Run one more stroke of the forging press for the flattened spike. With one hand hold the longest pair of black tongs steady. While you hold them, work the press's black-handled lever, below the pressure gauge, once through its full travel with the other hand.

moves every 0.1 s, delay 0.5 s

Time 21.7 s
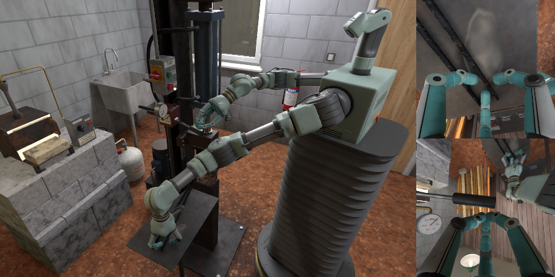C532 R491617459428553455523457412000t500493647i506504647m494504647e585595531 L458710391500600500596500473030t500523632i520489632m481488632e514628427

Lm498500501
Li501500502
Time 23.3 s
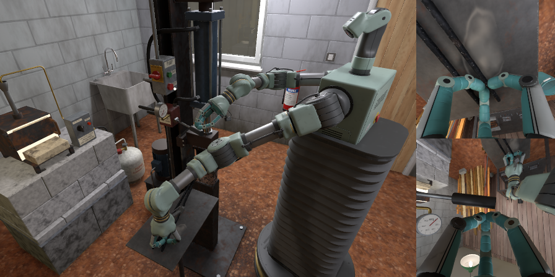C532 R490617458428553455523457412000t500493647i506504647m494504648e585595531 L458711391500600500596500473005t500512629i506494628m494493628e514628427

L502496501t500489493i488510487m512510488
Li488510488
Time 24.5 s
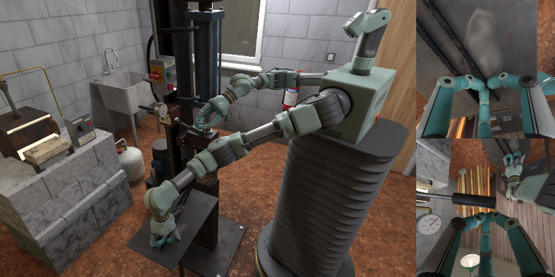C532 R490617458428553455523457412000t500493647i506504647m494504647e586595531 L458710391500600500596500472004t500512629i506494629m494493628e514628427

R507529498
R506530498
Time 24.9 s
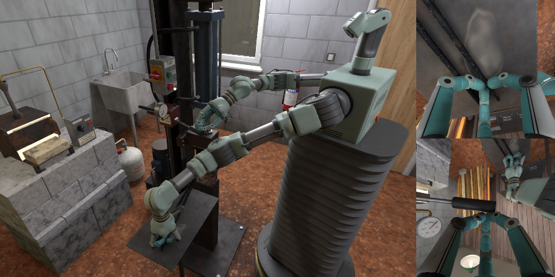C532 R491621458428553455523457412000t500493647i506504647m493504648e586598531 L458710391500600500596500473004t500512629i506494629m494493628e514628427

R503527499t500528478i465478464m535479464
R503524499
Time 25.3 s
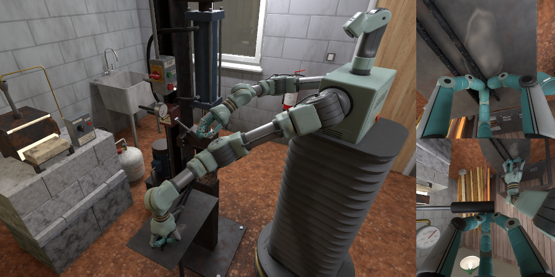C532 R492629458427552455523458412000t500495646i506505647m494504647e587604531 L458710391500600500596500473004t500512629i506494629m494493628e514628427

R502518500
R502516500
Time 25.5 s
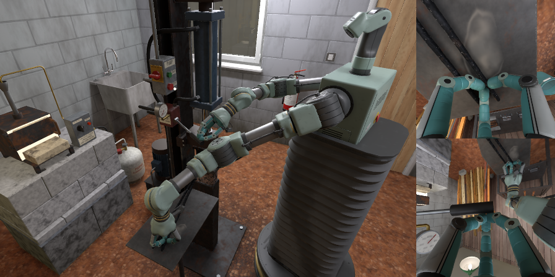C532 R492631458427552455524458413000t500496645i505505647m495505647e587606531 L458710391500600500596500473004t500512629i506494629m494493628e514628427

R502515500
R502515500
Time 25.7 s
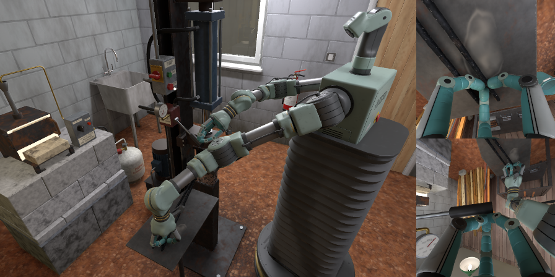C532 R492634458427552455524458413000t500498644i505506647m495505647e588608531 L458710391500600500596500473004t500512629i506494629m494493628e514628427

Rt500524482
hold
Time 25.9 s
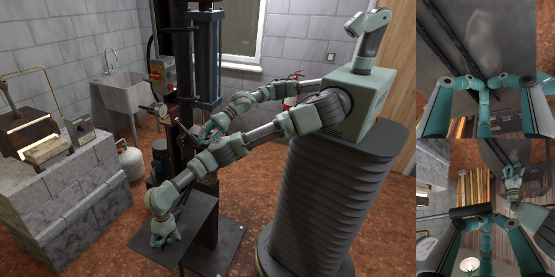C532 R492636458427551455524458413000t500498644i505506647m495505647e588609531 L458710391500600500596500473004t500512629i506494629m494493628e514628427

hold
R502507500t500521485i468478469m532478469 Lm510509490
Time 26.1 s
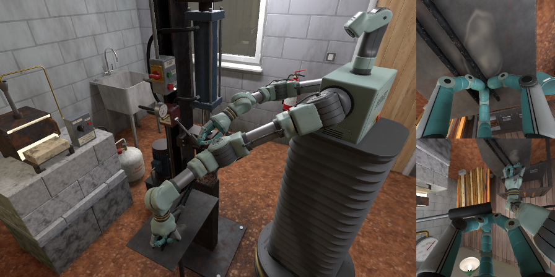C532 R492636458427551455524458413000t500498644i505506647m495506647e588609530 L458710391500600500596500473004t500512629i506494629m494493628e514628426

R502499500t500508494i482486484m519486484
R502488500t500493502i500496497m500497497
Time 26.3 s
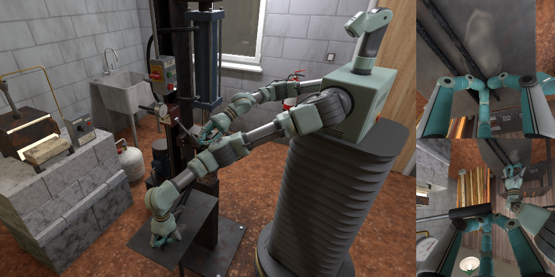C532 R492636458427551455524458413000t500499643i505506647m495506647e588610530 L458710391500600500596500473004t500512629i506494629m494493628e514628426

R502477500t500488503i507500500m493501500
R500470501t500487503m494501500e494474501
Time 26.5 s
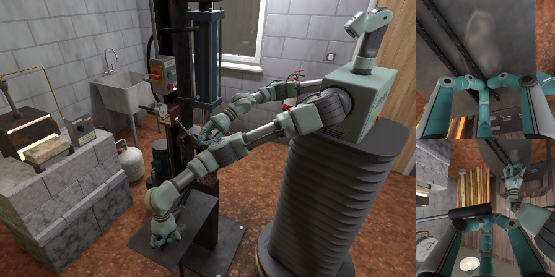C532 R492636458427551455524458413000t500499643i504507647m495506647e588610530 L458710391500600500596500473004t500512629i506494629m494493628e514628426

R499468503t500485505i506500501e494472501
R497468504t500485505i507499501e495474500
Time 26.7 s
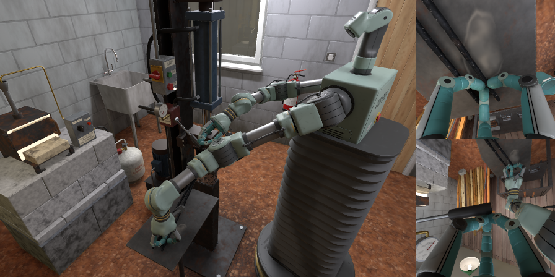C532 R492636458427551455524458413000t500498644i505506647m495506647e588609530 L458710391500600500596500473004t500512629i506494629m494493628e514628426

R497469504t500486505i507499501
R499470504t500488505
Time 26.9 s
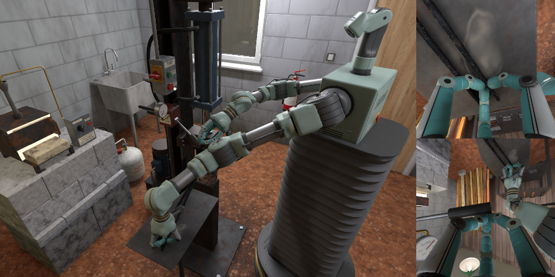C532 R492633457427552455524458413000t500496643i506507646m492507646e588607531 L458710391500600500596500473004t500512629i506494629m494493628e514628426

R502471504t500494502i502498500m501499499
R506471505t500507497i493495496m508495496
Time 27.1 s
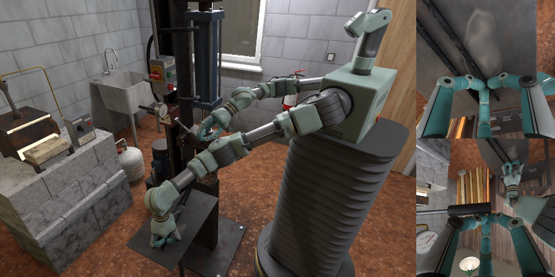C532 R492628457428552455523457413005t500492643i508508646m489507646e587603531 L458710391500600500596500473004t500512629i506494629m494493628e514628427

R510472505t500517492i485491491m515491491
R512476506t500521489i479489486m520488486
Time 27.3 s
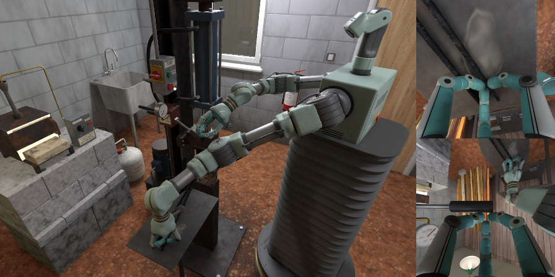C532 R491623458428553455523457413012t500485646i511508646m488507646e586599531 L458710391500600500596500473004t500512629i506494629m494493628e514628427

R511482505t500498502i505504503m494504503
R508489504i506505504m493505504
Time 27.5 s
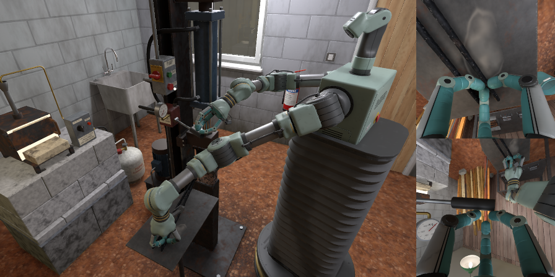C532 R491620458428553455523457412016t500480648i513508646m488507646e586598531 L457710391500600500596500472004t500512629i506494629m494493628e514628427

hold
hold
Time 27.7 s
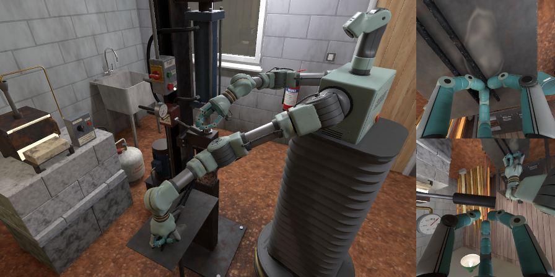C532 R492615459428553456523458412002t500488645i507503643m494503643e586594533 L457710391500600500596500472004t500512629i506494629m494493628e514628427

Ri501501501
hold
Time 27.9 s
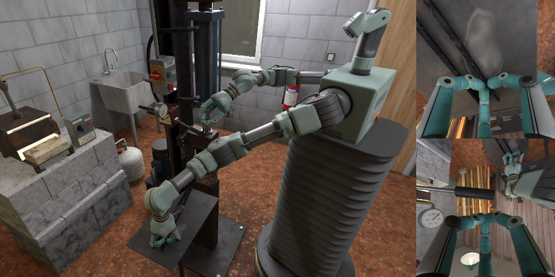C532 R493612460428553456523458412000t500491643i506502642m495502642e586593534 L458710391500600500596500472004t500512629i506494629m494493628e514628427

hold
hold
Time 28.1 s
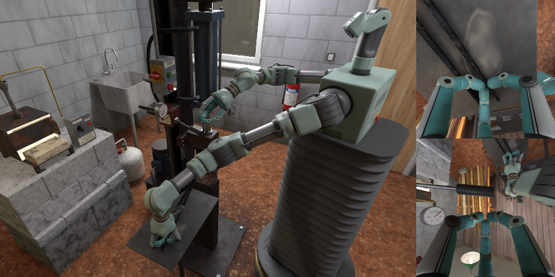C532 R494611461428553456523457412009t500487646i511506646m489506646e587591535 L458710391500600500596500473004t500512629i506494629m494493628e514628427

R503498500t500496500i504502500m496502500
R503497501t500488500i510506500m489506500 L502496501t500497498i497505494m503505495
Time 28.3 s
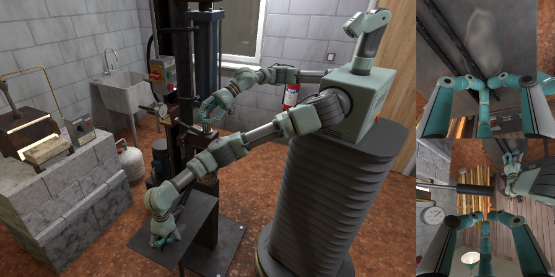C532 R494611461428553455523457412011t500486646i512507646m488507646e587591535 L458710391500600500596500473004t500512629i506494629m494493628e514628427

R504495501 L502495501t500509502i511497501m490497501
R505493502 L502492501t500518504i520491504m480491504
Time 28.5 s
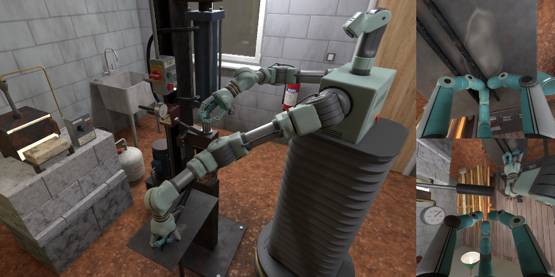C532 R494611461428553455523457412012t500486647i512507647m488507646e587591535 L458710391500600500596500473004t500512629i506494629m494493628e514628427

R506491502 L502487500t500519504i522490504m478490505
R506489503 L503480500i515492503m485493503
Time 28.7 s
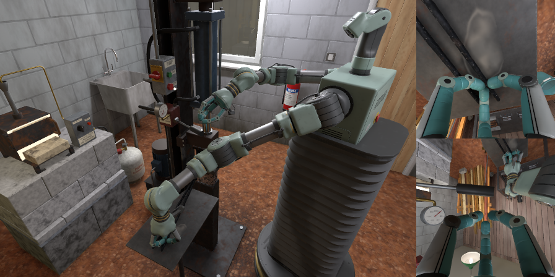C532 R494611461428553455523457412013t500485647i513507647m488507646e587591535 L458710391500600500596500473004t500512629i506494629m494493628e514628427

R507489503 L506471499t500505501i506497501m494497501
R507489503 L509462498t500501499
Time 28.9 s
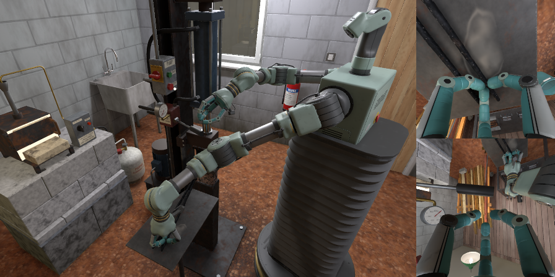C532 R494610461428553455523457412029t500477647i519511646m481511646e587591536 L458710391500600500596500473007t500514629i507493628m493493628e514628427

R507490502 L511457498t500499499
R506490502 L512456498
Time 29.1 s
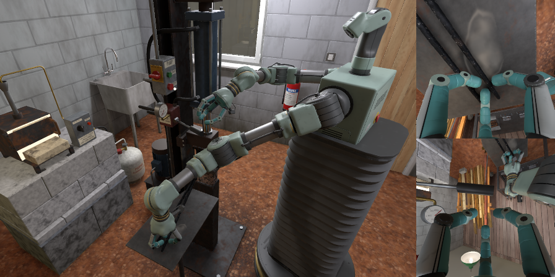C532 R495610461428553455523457412034t500474647i521513647m478512646e587591536 L458709391500600500596500473029t500524632i518489631m482489631e514627428

R505492502 L510463498
R504494501 L508472499
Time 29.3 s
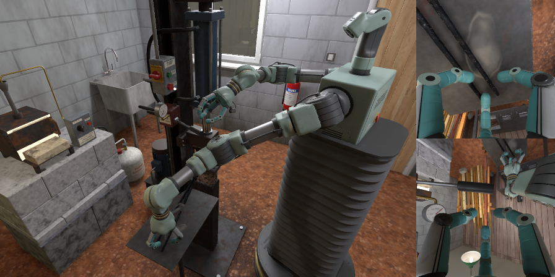C532 R496608461428553456523457412035t500474647i522513647m477513646e587589537 L458705390500600500596500473049t500533633i528484632m472484632e513626430

L506483499
R502497500
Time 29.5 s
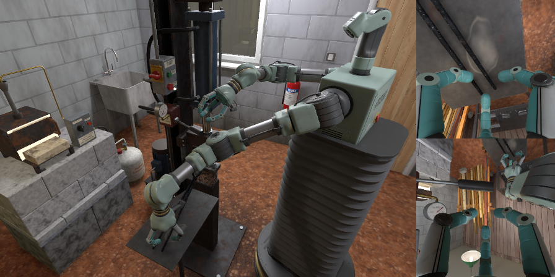C532 R496606462428553455523457412036t500474647i522513647m477513646e588589538 L459699390500600500596500473048t500533633i528484633m472484632e512623434

hold
R502498500 L502497500
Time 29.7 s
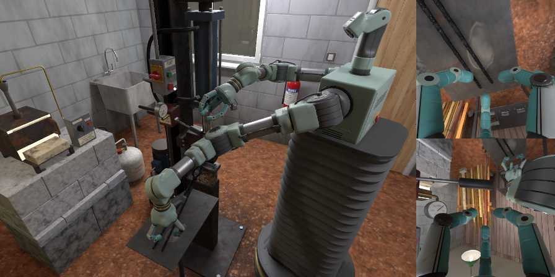C532 R497605462428553455523457412036t500474647i522513647m477513646e588588538 L460694390500600500596500472048t500532632i528484633m472484632e512621436

hold
hold
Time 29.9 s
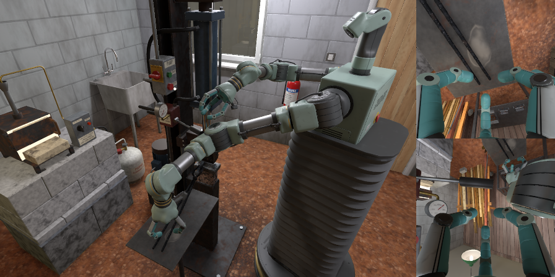C532 R497605462428553455523457412036t500474647i522513647m477513646e588588538 L461690390500600500596500473048t500532632i528484633m472484632e511618438

hold
hold
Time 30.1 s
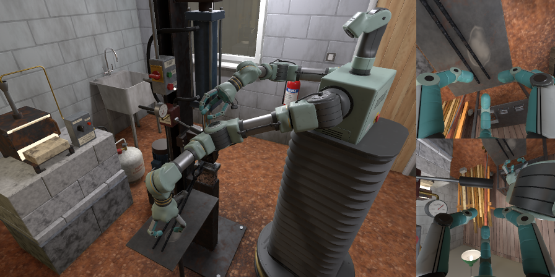C532 R497605462428553455523457412036t500474647i522513647m477513646e588587538 L462689390500600500596500473048t500532632i528484633m472484632e511617439

R503499500
hold
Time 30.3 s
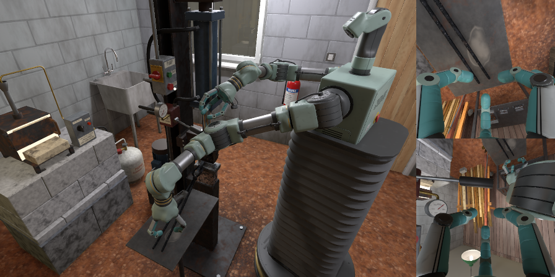C532 R497605462428553455523457412036t500474647i522513647m477513646e588587538 L462689390500600500596500473048t500532632i528484633m472484632e511617439

hold
hold
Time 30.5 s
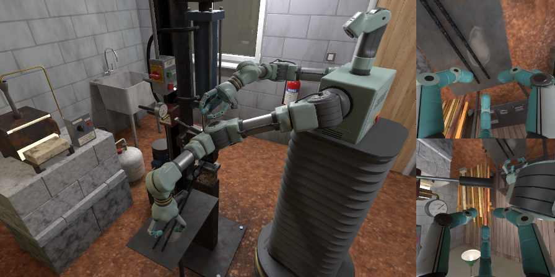C532 R497604462428553455523457412036t500474647i522513647m477513646e588587538 L462689390500600500596500473048t500532632i528484633m472484632e511617439

hold
hold
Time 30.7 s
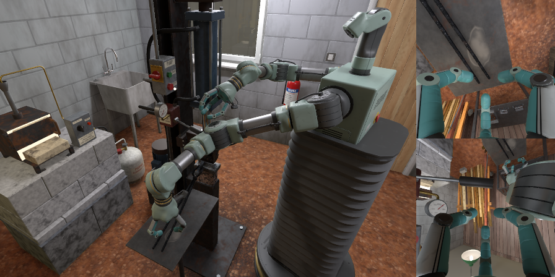C532 R497605462428553455523457412036t500474647i522513647m477513646e588587538 L462689390500600500596500473048t500532632i528484633m472484632e511617439

hold
hold
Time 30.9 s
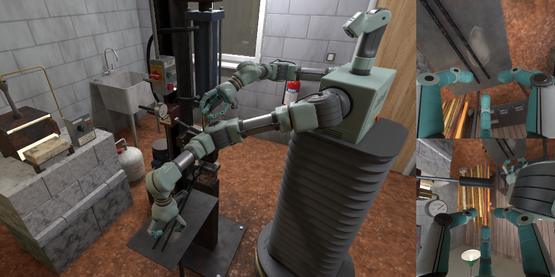C532 R497605462428553455523457412036t500474647i522513647m477513646e588587539 L462689390500600500596500473048t500532632i528484633m472484632e511617439

hold
hold
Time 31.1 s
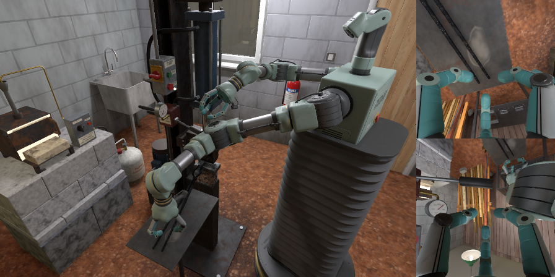C532 R497605462428553455523457412036t500474647i522513647m477513646e588587539 L462689390500600500596500473048t500532632i528484633m472484632e511617439

hold
hold
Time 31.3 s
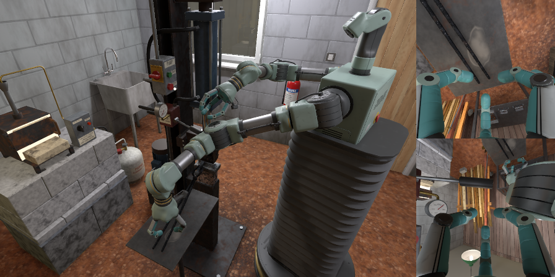C532 R497605462428553455523457412036t500474647i522513647m477513646e588587539 L462689390500600500596500473048t500532632i528484633m472484632e511617439

hold
hold
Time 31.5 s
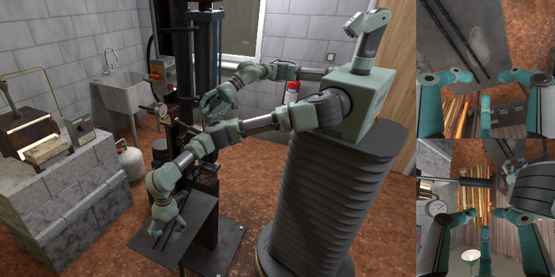C532 R497605462428553455523457412036t500474647i522513647m477513646e588587539 L462689390500600500596500473048t500532632i528484633m472484632e511617439

hold
hold
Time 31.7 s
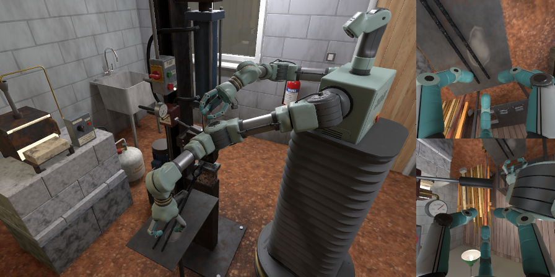C532 R497605462428553455523457412036t500474647i522513647m477513646e588587539 L462689390500600500596500473048t500532632i528484633m472484632e511617439

hold
hold
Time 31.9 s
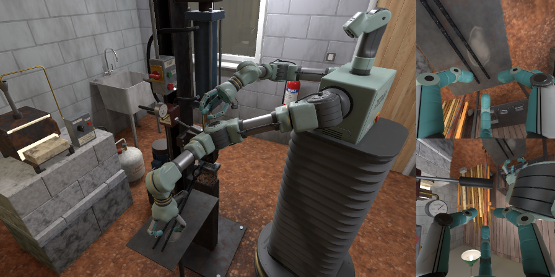C532 R497605462428553455523457412036t500474647i522513647m477513646e588587539 L462689390500600500596500473048t500532632i528484633m472484632e511617439

hold
hold
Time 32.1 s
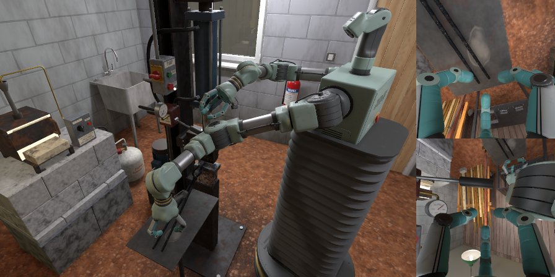C532 R497605462428553455523457412036t500474647i522513647m477513646e588587539 L462689390500600500596500473048t500532632i528484633m472484632e511617439

done
